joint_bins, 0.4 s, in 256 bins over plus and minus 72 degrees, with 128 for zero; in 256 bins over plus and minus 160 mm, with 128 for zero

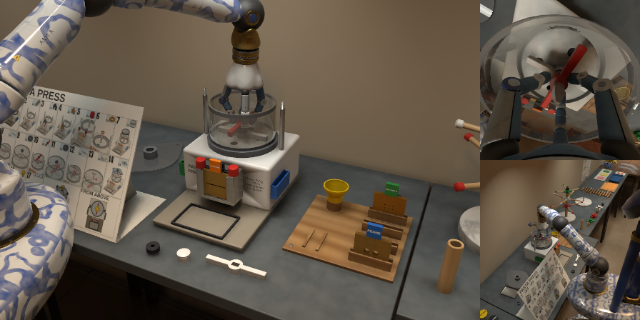R joints 17 52 -41 67 36 73 47, 519 -348 190, 2 5 -100, -26 -97 -5, 29, tips 0 -25 146, 18 12 146, -18 12 146. Torso joints 572. Base. Camera -490 -583 654, 85 21 -48, 23 -97 -2

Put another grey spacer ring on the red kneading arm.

128 127 127 126 127 131 129 74 128 125 129 133 130 128 123 130 128 128 128 128 128
